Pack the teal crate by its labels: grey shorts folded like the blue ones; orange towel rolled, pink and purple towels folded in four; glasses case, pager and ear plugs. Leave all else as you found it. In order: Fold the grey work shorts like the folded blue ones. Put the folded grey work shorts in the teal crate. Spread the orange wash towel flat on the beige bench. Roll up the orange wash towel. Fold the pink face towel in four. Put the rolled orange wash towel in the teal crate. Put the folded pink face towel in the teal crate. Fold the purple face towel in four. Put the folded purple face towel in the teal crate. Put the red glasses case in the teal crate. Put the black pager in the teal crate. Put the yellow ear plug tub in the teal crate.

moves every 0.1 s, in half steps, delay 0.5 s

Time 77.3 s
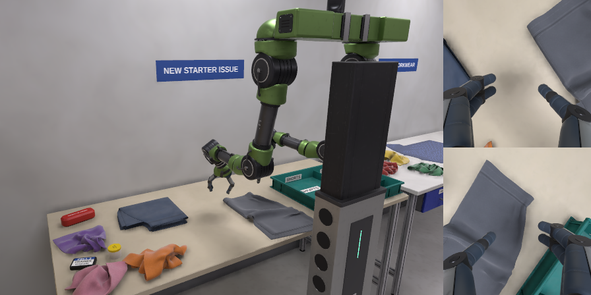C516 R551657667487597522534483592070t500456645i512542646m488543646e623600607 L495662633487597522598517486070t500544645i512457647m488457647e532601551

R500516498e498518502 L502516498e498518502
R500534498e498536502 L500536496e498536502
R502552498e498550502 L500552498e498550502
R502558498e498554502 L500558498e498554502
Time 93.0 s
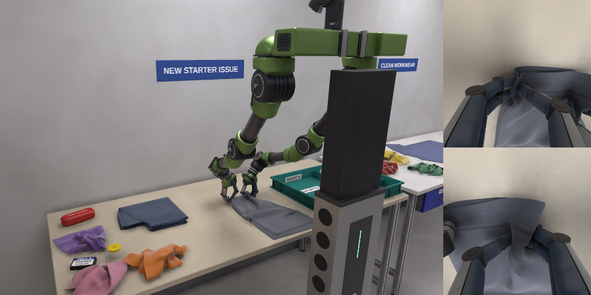C516 R536695679494600497586507551002t500492640i512510643m488512643e604601630 L510693671506600504586493551000t500506640i512490644m488490644e519595590

R500502496
hold
hold
hold
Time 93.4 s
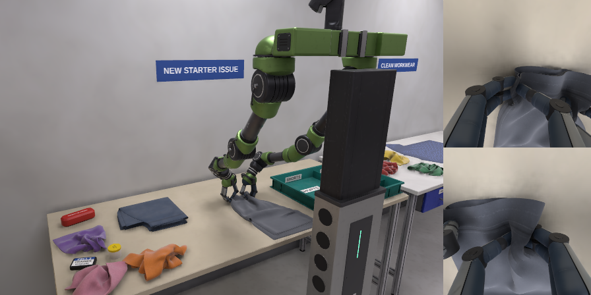C516 R535695678494600497586507551002t500492640i512509643m488511644e603601630 L510694671506600504586493551000t500506640i512490644m488490644e519595590

R500488498506500504500 L500484498506498504500
R500472498512500508500 L500470498512498506500
R500460500516500511500 L502458496516500509500
R502452500518500513500 L502452496518500511500
R502452500518500513500 L502450496518500511500
R502452502518500513500 L502452498518500513500
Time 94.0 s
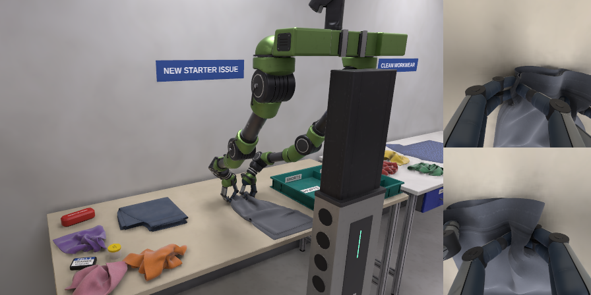C516 R535695678493600497586507551001t500492640i512509643m488511644e604601630 L509693671505600505586493551000t500506640i512490644m488490644e520596589

R500452504518500513500 L500452500520500511500
R500450504520500513500t500522488 L500452500520500511500
R500442502522500513500 L500438498522500513500
R500430500524500515500m500481491 L502424496524500515500
